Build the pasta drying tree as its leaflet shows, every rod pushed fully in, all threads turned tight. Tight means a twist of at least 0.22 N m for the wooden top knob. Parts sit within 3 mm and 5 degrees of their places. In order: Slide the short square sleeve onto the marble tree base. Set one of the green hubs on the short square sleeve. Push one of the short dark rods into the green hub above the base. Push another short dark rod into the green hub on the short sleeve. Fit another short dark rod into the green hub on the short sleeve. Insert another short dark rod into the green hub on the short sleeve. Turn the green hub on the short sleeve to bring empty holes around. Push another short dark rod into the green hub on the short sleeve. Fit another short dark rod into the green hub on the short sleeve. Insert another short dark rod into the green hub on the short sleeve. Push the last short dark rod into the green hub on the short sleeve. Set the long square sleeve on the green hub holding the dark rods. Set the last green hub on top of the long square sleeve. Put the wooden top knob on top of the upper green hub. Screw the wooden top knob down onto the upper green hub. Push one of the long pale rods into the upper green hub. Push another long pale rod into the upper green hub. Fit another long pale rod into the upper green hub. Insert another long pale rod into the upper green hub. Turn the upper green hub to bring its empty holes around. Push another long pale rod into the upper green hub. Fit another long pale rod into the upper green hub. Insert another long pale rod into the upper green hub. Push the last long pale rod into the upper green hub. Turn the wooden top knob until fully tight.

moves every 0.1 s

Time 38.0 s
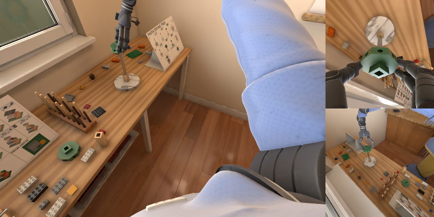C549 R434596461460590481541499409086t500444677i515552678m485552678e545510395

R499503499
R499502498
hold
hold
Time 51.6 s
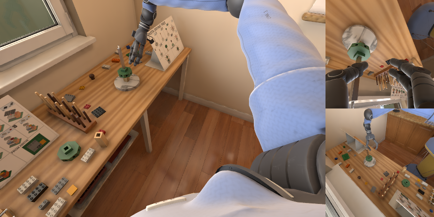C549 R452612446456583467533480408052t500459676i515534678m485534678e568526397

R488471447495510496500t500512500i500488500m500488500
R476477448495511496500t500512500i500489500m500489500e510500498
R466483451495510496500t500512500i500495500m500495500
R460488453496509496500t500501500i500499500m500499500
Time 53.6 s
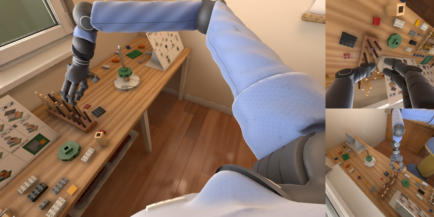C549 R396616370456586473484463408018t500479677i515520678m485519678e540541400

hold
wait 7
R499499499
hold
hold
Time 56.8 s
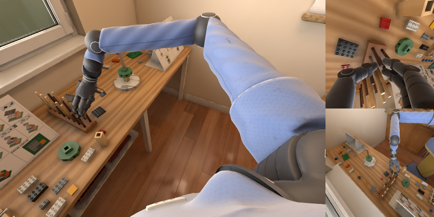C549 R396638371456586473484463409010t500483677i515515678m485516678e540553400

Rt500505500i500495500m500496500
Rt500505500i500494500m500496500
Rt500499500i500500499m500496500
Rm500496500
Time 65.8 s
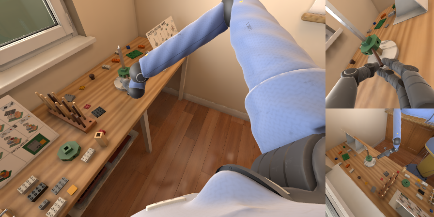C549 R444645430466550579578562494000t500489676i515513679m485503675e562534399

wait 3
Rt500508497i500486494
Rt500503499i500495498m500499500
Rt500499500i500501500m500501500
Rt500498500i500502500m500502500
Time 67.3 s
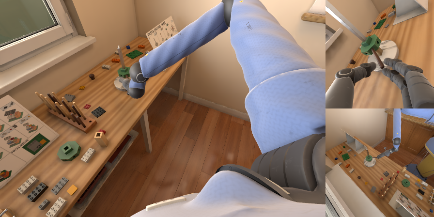C549 R445644430466550579578563494018t500479677i515520678m485518678e562534399

R504486487
R505479479499500501500
R503473473495501504500
R494473469488502509500e510494499
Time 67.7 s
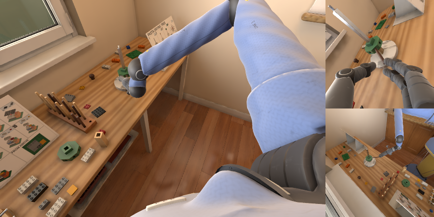C549 R446636422464552578576565492018t500479677i515520678m485519678e566533398

R482475467481503513500e509491498
R475479468477504514500e508493498
R473482471475505514500e510497498
R472484472474506514500e507499499
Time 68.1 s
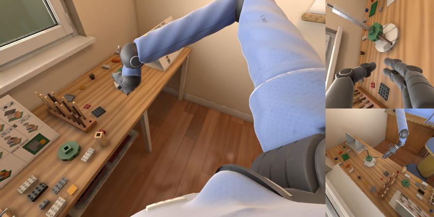C549 R437628409456566561560572465018t500479677i515519678m485519678e568529398

R472484472474506513500e507500499
R472484471473507511500
R472484471473507510500
R471484472473508508500
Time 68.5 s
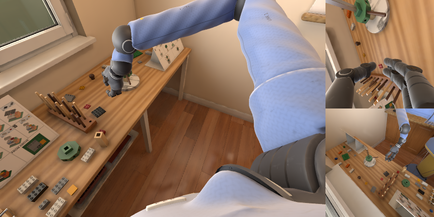C549 R427622398450576541545563437018t500479677i515519678m485519678e567529398

R471485472472508507500e493503501
R471484472472509506500
R471484472472509504500
R471484472471509502500
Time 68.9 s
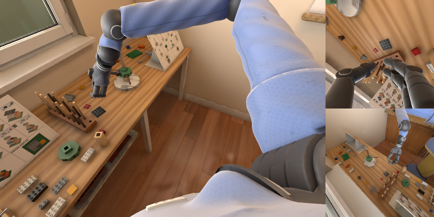C549 R413615384446583512528531409018t500479677i515519678m485519678e562529398

R470485472471509501500
R470485472472510500500
R471485473473510498500e479514503
R472487473474509497500e477512502
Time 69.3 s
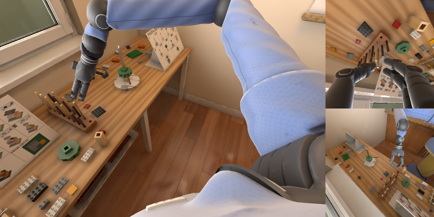C549 R401610371447583485513490401018t500479677i515519678m485519678e552534400

R474490475476508496500
R479501480480506496500
R485513485485504496500
R492517491492502498500
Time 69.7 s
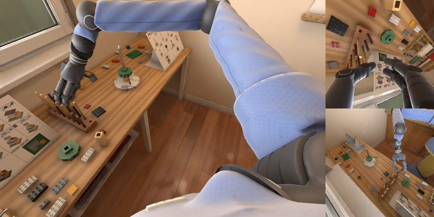C549 R392610363450579465502460408018t500479677i515519678m485519678e543542400

R497517495497501500500
R499512498
R500506499
R499501499
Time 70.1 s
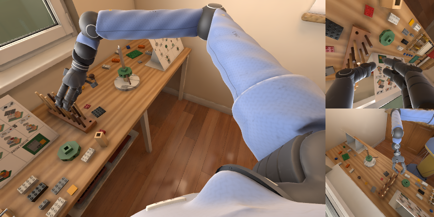C549 R391616362449578463501457410018t500479677i515519678m485519678e542546400

hold
hold
R500499499
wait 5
R500500499
hold
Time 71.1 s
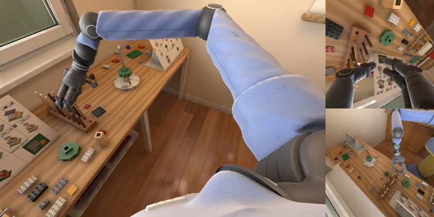C549 R391616362449578463501458409018t500479677i515519678m485519678e543547400

hold
hold
R499506499
R500515498
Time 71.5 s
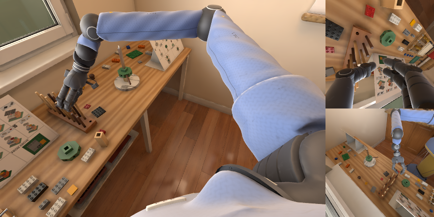C549 R391619362449578463501458409018t500479677i515519678m485519678e542547400

R500524498
R500529499e500515500
R499530499
R499528498
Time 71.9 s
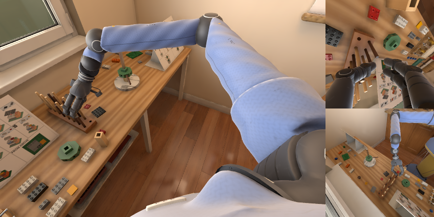C549 R391631362450578463501457410018t500479677i515519678m485519678e542554400

R500523498
R500516499
R500510499
R500505499
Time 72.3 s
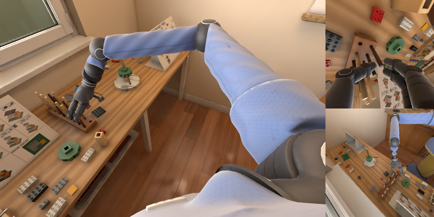C549 R391638362449578463501457410018t500479677i515519678m485519678e542559400

hold
hold
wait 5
Rt500505500i500495500m500495500
hold
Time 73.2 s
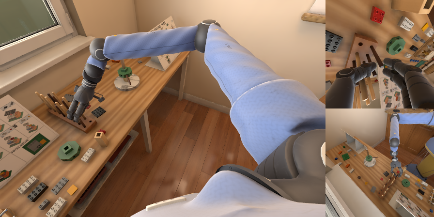C549 R391638362449578463501458409016t500480677i515519678m485519678e542559400

Rt500505500i500495500m500495500
Rt500505500i500495500m500494500
Rt500505500i500495500m500495500
Rt500501500i500499500m500494500
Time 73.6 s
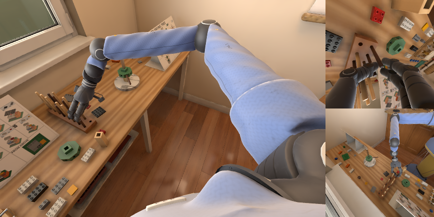C549 R391638362449578463501458409004t500486677i515514679m485511678e542559400

Rt500501499i500498499m500499499
Rt500506497i500493497m500496498
Rt500513494i500489495m500493496
Rt500516493i500486495m500490496
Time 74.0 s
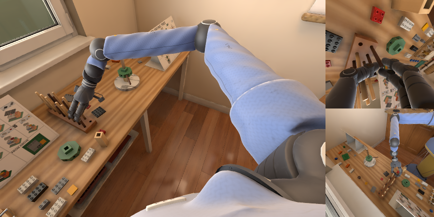C549 R391638362449578463501458409000t500489675i515514678m485505676e542559400

Rt500514494
Rt500512495i500485494
hold
Ri500484493
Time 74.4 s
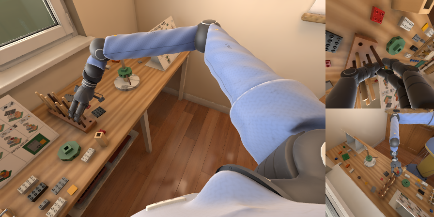C549 R391638362449578463501458409000t500490675i515514679m485502675e542559400

hold
R499495499
R499487499
R500477499
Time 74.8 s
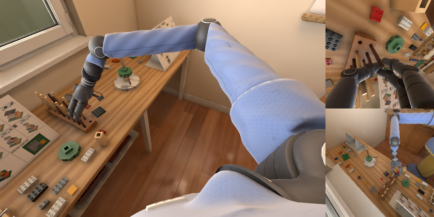C549 R391635362449578463501458409000t500490675i515514678m485502675e542558400

R501467499
R505460503503497502500e508475502
R513455510507493505500e520470502
R523461519511490508500e533473500
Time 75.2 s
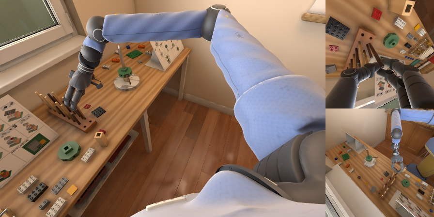C549 R394620364448578465507463407000t500490675i515514678m485502675e547547400

R533476526515486510500
R537489532518484512500
R538496532519483512500
R538499532519483511500
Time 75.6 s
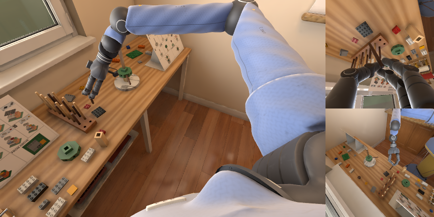C549 R411613379441576474535495407000t500490675i515514678m485502675e567542399

R537501532520484511500e550499491
R538503532520484510500e548497489
R538504531521484509500
R537505531522484509500
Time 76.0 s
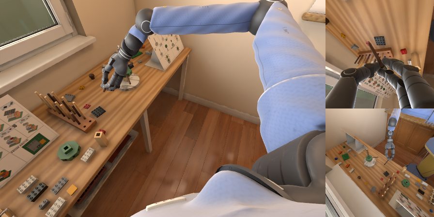C549 R428614394435574482555529422000t500490675i515514678m485502675e588540394

R538506532522485509500
R538508532522485508500
R538509531523485507500e539505483
R537511531523485507500e539503483
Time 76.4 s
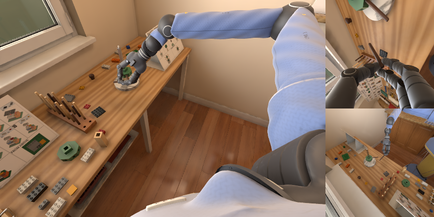C549 R445619409429570491565559451000t500490675i515514678m485502675e606543387

R537512532524486506500
R538515532524486505500
R538517532524486505500i500483493
R538517532525487504500
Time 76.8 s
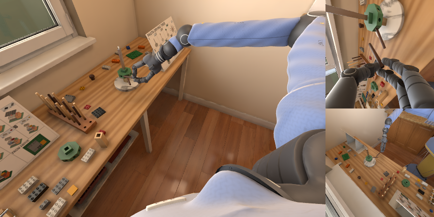C549 R461627424425566501566575490000t500490675i515514678m485502675e621546380

R538518531525487504500
R536520530524488503500e523508484
R532521529523489502500
R521521526520491501500
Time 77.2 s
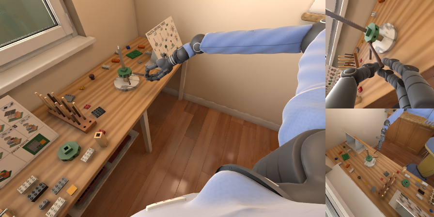C549 R475634436422562509562575525000t500490675i515514678m485502675e631549373

R507524521514494501500
R495521515508497501500
R490515508504499500500
R489508503
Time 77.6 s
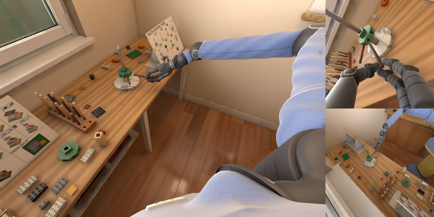C549 R474644444421560512559571539000t500490675i515514678m485502675e628553375

R493504501
R497501500
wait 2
R499498499
Rt500511495i500482492
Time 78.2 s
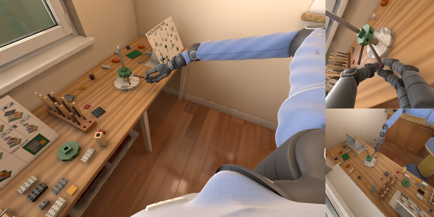C549 R473645444421560513559571539000t500490675i515514678m485502675e626554376

hold
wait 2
R498498499
R496497500
R495496501500501500500
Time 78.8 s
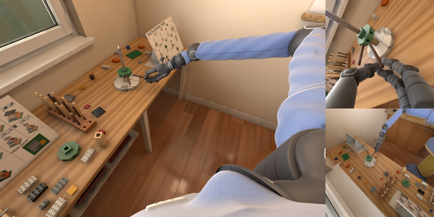C549 R472645445421560513559571539000t500489675i515514678m485502675e626554377

R495496501
R495496500500501500500
R494496500
R494497500500501500500
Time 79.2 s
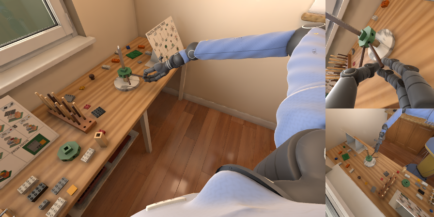C549 R470644445421560514560571538000t500489675i515514678m485502675e625554377

R494497501
R496498501
R497498500
R498498499
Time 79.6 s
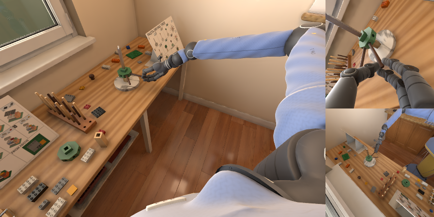C549 R468644446421560514560571537000t500489675i515514678m485502675e623554378

R497498500t500510496
R497498500
R497499500
R497499500
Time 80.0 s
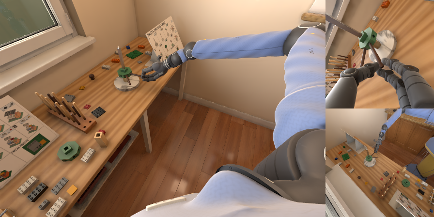C549 R467644446421560514560571537000t500489676i515513678m485502675e622554379

R497498500
R497498500
R496498500
R495498500e494498504
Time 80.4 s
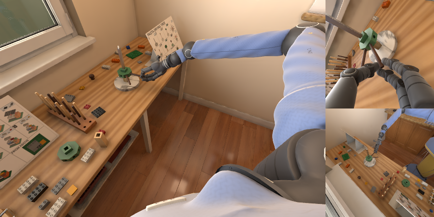C549 R466644447421560514560571537000t500489676i515513678m485502675e621555380

R494499501
R495498501
R496499500
R495498500
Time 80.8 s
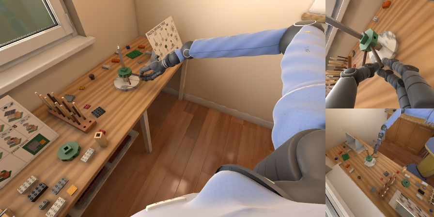C549 R464644448421560514560571537000t500489676i515513678m485502675e619554381

R494499500
R494499500
R495498501
hold
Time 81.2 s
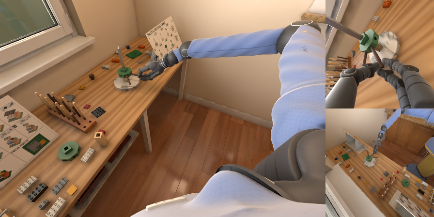C549 R462644448421560514560571537000t500489676i515513678m485502675e617554382

R500498498
hold
hold
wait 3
Rt500507497i500488495m500498499
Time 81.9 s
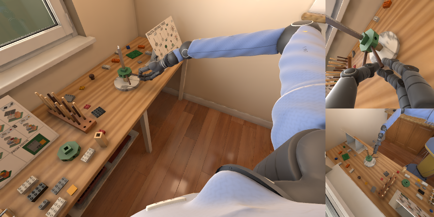C549 R462644448421560514560571537000t500489676i515513678m485502675e618554382

R499498500t500502500i500497499m500499500
Rt500499500i500501500m500501500
Rt500497500i500502500m500503500
Rt500496500i500503500m500504500
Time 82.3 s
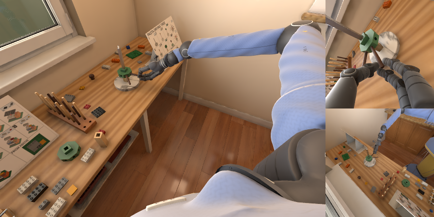C549 R462644448421560514560571537000t500487676i515516679m485503675e617554382

Rt500494500i500504500m500508501
Rt500493500i500506499m500512502
Ri500502499m500511502
Rm500509502
